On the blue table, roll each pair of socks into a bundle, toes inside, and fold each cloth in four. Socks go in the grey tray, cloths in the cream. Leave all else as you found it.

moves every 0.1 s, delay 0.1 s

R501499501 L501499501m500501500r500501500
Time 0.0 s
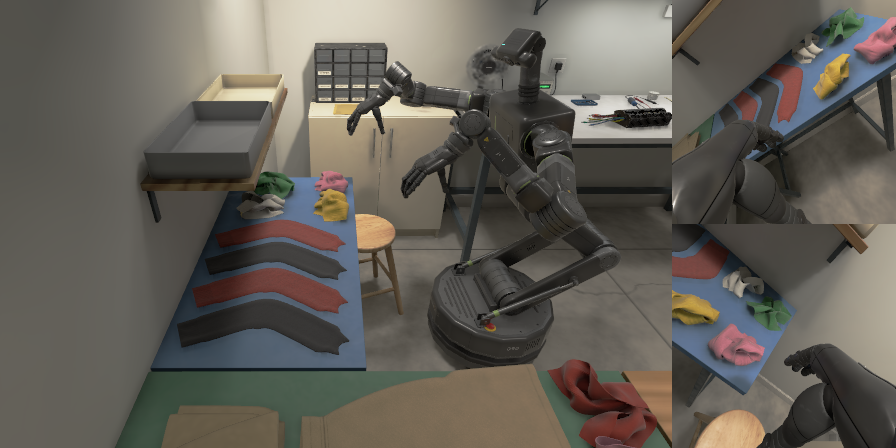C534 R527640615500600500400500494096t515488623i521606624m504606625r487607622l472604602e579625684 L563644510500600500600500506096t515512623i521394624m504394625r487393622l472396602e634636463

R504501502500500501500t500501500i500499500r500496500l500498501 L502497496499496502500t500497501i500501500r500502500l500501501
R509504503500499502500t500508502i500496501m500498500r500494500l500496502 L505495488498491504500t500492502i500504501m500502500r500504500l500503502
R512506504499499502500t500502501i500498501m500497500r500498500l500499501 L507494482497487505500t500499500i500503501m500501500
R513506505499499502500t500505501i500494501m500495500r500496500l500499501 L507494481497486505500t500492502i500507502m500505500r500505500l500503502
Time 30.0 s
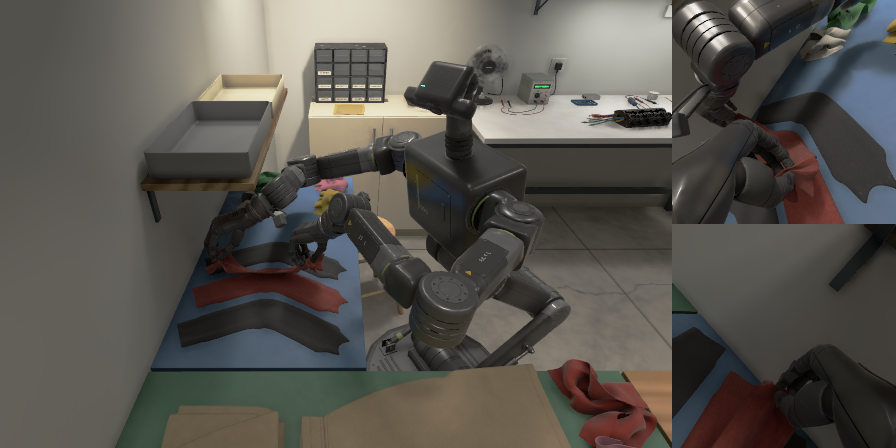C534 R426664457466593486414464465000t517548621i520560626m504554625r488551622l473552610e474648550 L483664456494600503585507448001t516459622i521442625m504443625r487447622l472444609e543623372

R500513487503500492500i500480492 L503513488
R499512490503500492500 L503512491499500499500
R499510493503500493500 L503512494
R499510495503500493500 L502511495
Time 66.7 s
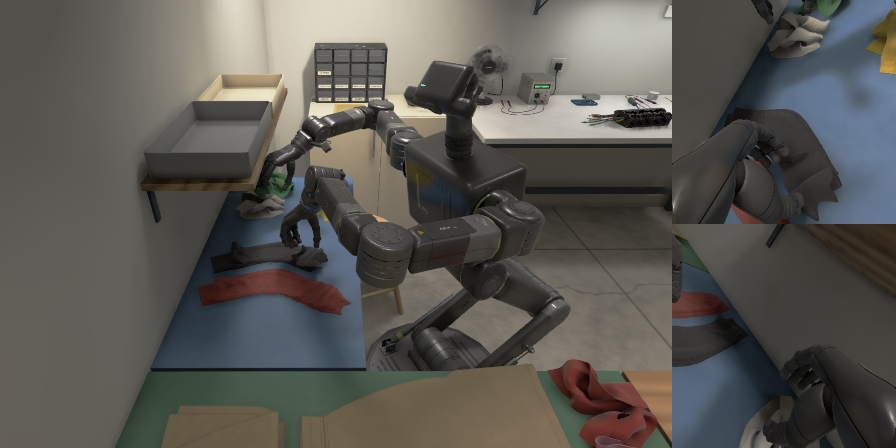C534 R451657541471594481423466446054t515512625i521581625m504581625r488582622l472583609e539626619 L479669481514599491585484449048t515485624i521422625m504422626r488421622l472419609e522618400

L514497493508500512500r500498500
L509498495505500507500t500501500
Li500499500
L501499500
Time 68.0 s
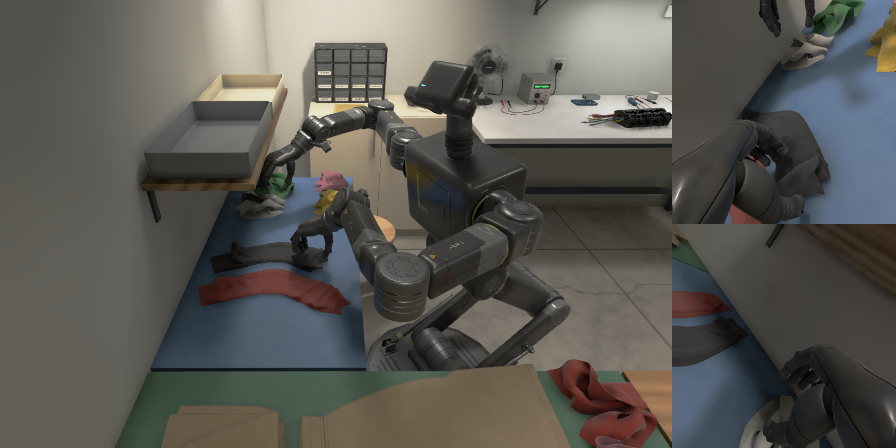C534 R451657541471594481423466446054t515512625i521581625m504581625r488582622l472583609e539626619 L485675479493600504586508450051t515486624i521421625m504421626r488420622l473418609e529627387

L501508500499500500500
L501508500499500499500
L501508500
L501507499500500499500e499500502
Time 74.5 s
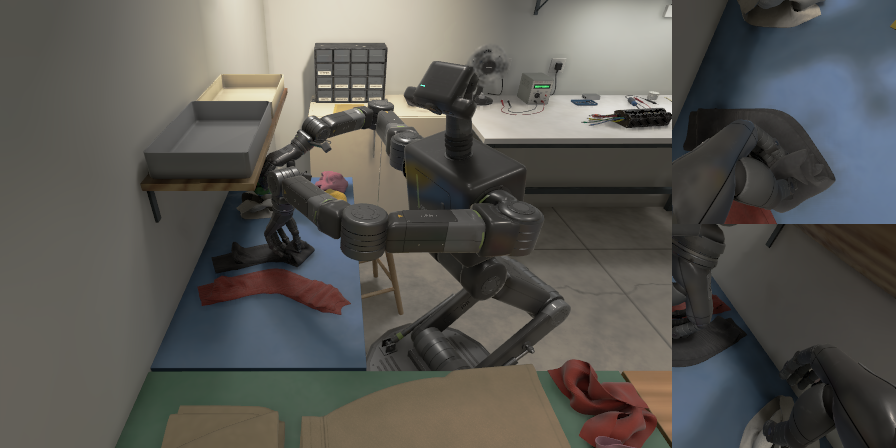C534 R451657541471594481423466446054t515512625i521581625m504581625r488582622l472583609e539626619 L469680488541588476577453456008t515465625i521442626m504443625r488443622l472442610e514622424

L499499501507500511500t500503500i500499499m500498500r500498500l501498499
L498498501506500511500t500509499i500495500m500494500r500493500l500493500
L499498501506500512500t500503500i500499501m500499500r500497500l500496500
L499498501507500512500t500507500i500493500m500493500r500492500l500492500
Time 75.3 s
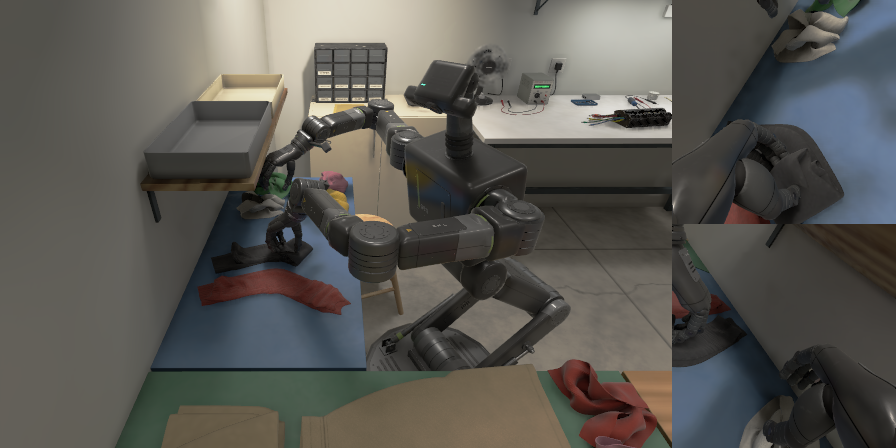C534 R451657541471594481423466446054t515512625i521581625m504581625r488582622l472583609e539626619 L466679490509599494586489451030t515476624i521431625m504431625r488431622l472429609e518623410

L494498503504498508500t500503500m500498500
L495499503504499508500t500505500i500497500m500497500r500497500l500497500e501501497
L495498502504499507500i500498500m500498500l500498500
L495498503504498507500t501503500i500498500m500498500r500498500l500498500
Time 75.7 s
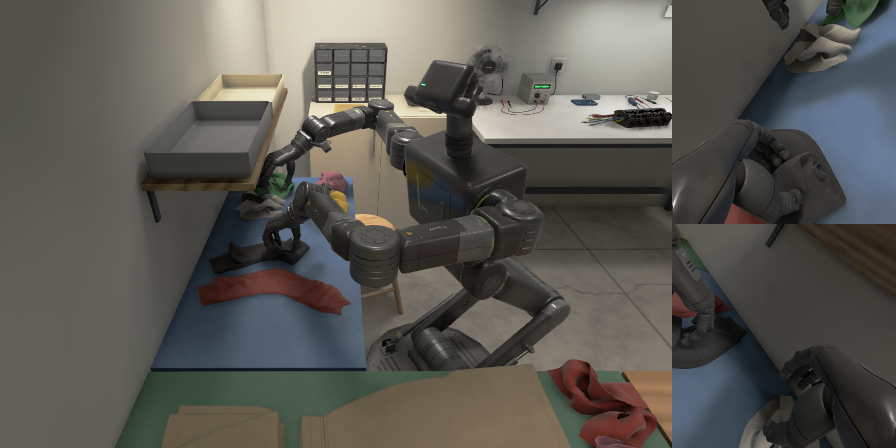C534 R451658541471594481423466447054t515512625i521581625m504581625r488582622l472583609e539626619 L462679492498600500588502453038t515480624i521427625m504427625r488427622l472425609e518624408

L495497503504498507500t501503500i500497500m500497500r500497500l500497500
L495492502502498504500
L496485501501497501500t500503500i500497500m500497500r500497500l500497500
L497481501500497499500
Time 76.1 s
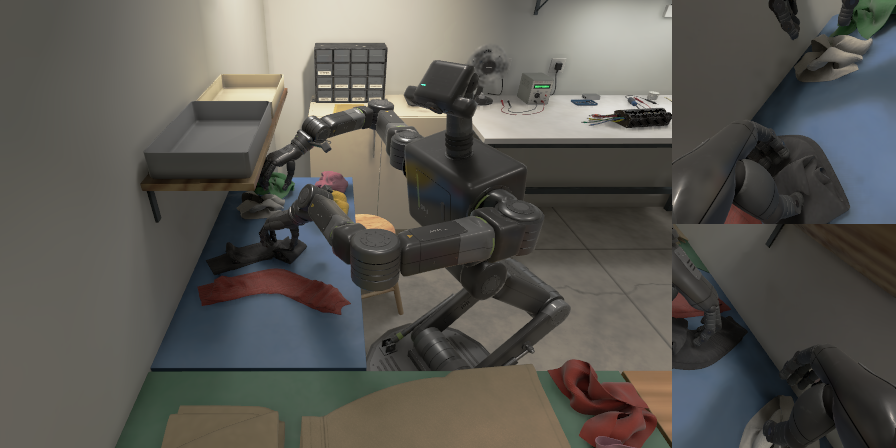C534 R451658541471594481423466446054t515512625i521581625m504581625r488582622l472583609e539626619 L459678493490599505589511455046t515484624i521424625m504424625r487423622l472422610e519625407

L499481500499497499500t500501500i500498500m500498500r500498500l500498500
L509485494499496499500t500499500
L519489488500495500500t499500500i500498500m500498500r500498500l500498500e505489488
L524490484500495500500t499500500i500499500m500499500
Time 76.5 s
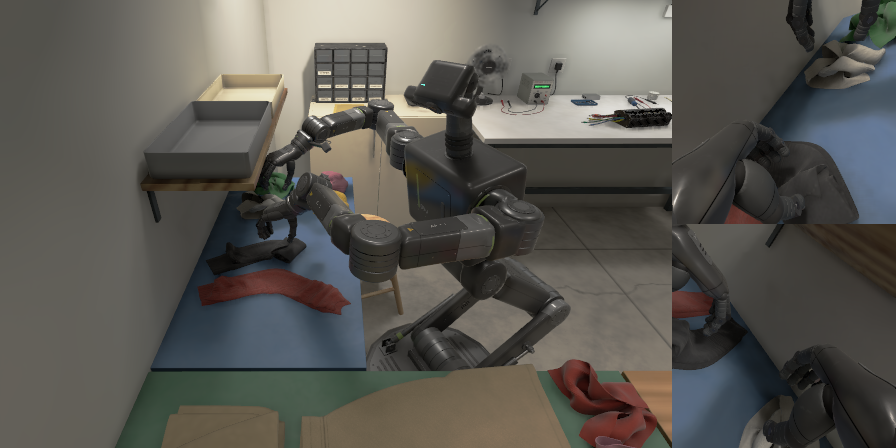C534 R451658541471594481423466447054t515512625i521581625m504581625r488582622l472583609e539626619 L460671493491600504591510460049t515486624i521422625m504422625r487421622l472419610e519621408

L525491484500496500500t500501500i500498500m500498500r500498500l500498500
L525491485500496500500i500499500m500499500
L523492486500496500500
L514494491
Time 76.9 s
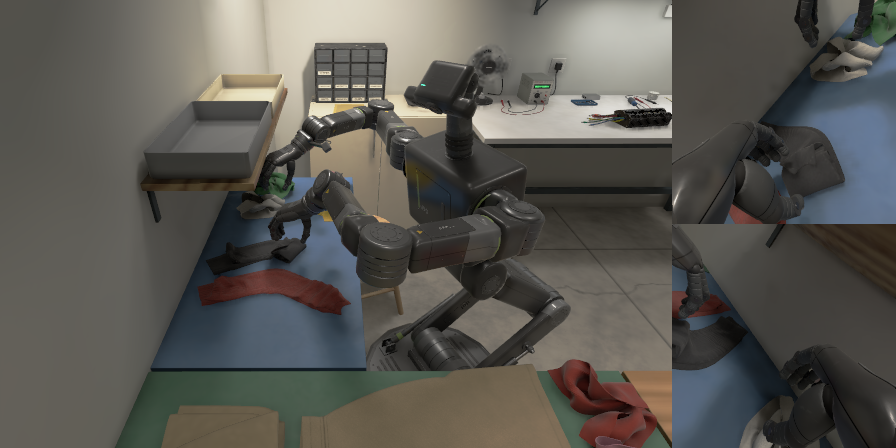C534 R451657541471594481423466446054t515512625i521581625m504581625r488582622l472583609e539626619 L470667486490599503594510466051t515486624i521420625m504420625r487419622l472417610e522618400

L505498496
hold
hold
L499508505501504501500r500501500l500501500
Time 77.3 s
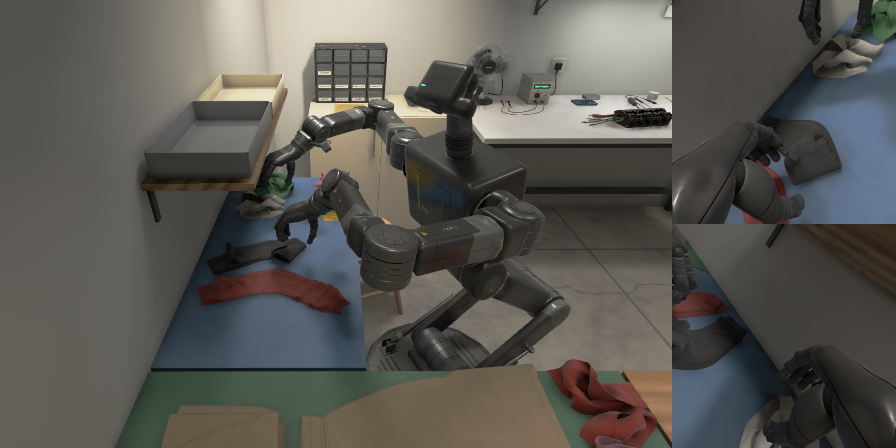C534 R451657541471594481423466446054t515512625i521581625m504581625r488582622l472583609e539626619 L473666484490599503594510468051t515486624i521420625m504420625r487419622l472417610e523617397

L496516511501509503500t500499500
L495521512501511503500i500501500m500501500e497514503
L494519511501511503500
L497515507501507502500
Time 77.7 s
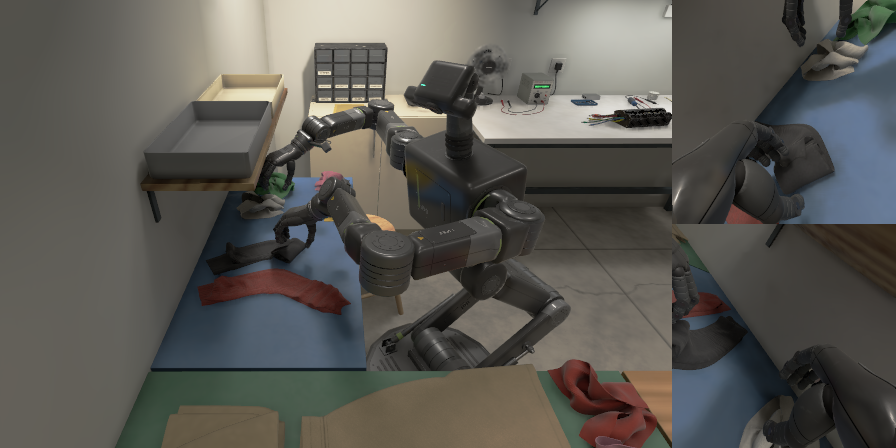C534 R451658541471594481423466447054t515512625i521581625m504581625r488582622l472583609e539626619 L471672487488599505590513459051t515486624i521420625m504420625r487420622l472418610e522621398

L500511502
L501510500
L501509499500500500500
L502510499
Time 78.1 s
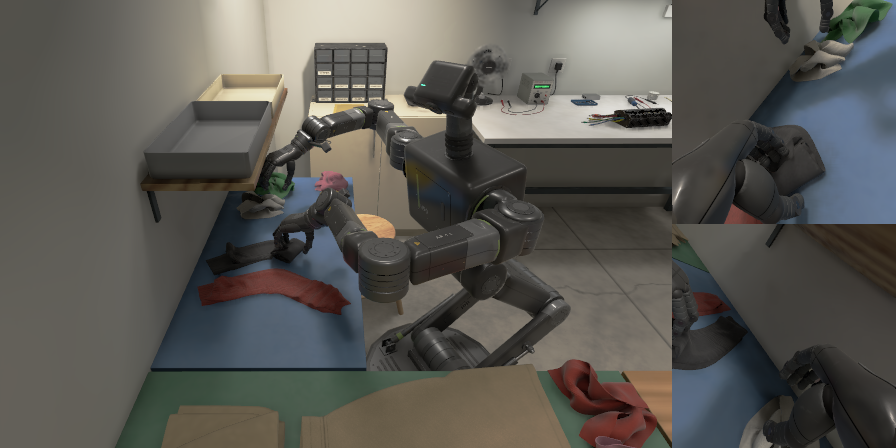C534 R451657541471594481423466446054t515512625i521581625m504581625r488582622l472583609e539626619 L470678489487599507587515453050t515485624i521421625m504421625r487420622l472418610e522626399

L501509500t500497500i500503500m500503500r500503500l500501500
L500505500t500496500i500502500m500501500r500506500l500506500
L499502500t500498500i500502500m500502500r500502500l500501500
L499502501r500505500l500504500
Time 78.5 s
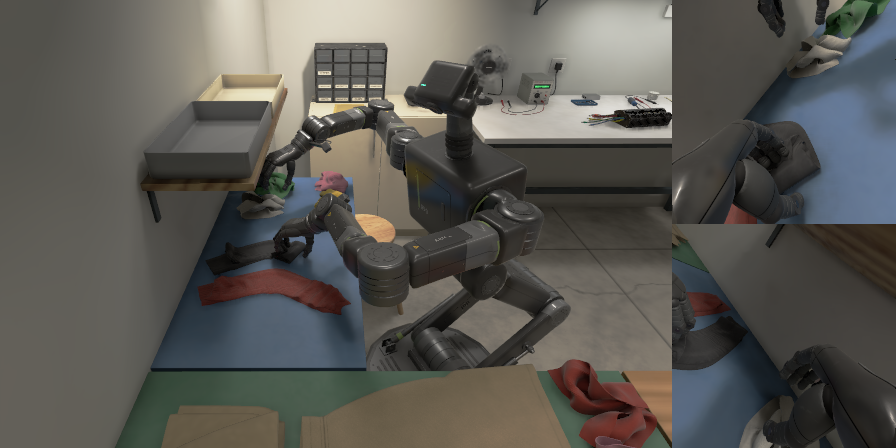C534 R451657541471594481423466446054t515512625i521581625m504581625r488582622l472583609e539626619 L470681490486599507587515453046t515483624i521422625m504422625r487422622l472420610e522628399

L498501501500500500500t500495499i500503500m500502500r500504500l500504500
L498501500t500499500i500502500r500502500l500500499
L498501500t500496500i500505500m500504500r500505500l500504500
L498500501499500497500t500497500i500504500m500504500r500504500l500504500
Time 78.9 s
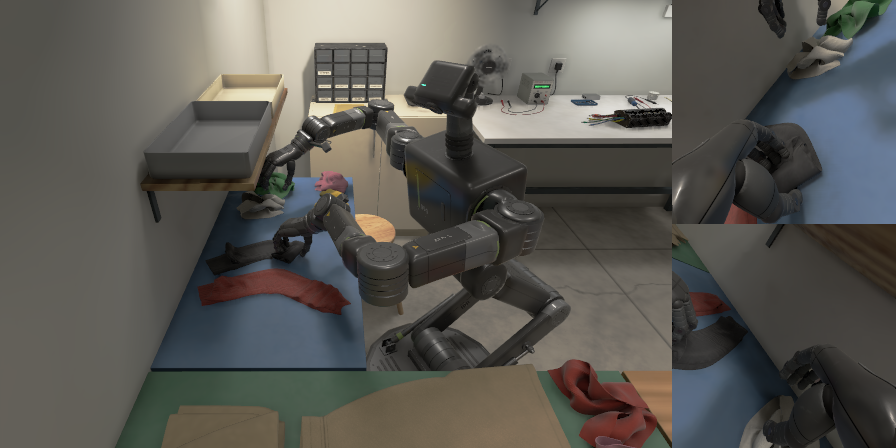C534 R451657541471594481423466446054t515512625i521581625m504581625r488582622l472583609e539626619 L469681490486599507587516453040t515480624i521425625m504425625r487426622l472424609e522629400

L498500501497500494500t500496500i500504500r500505500
L498500501496499492500t500496500i500504500m500504501l500504500
L498499501495499492500i500504500r500504500l500505500e494487514
L498499501495500492500t500496500i500504500m500503501
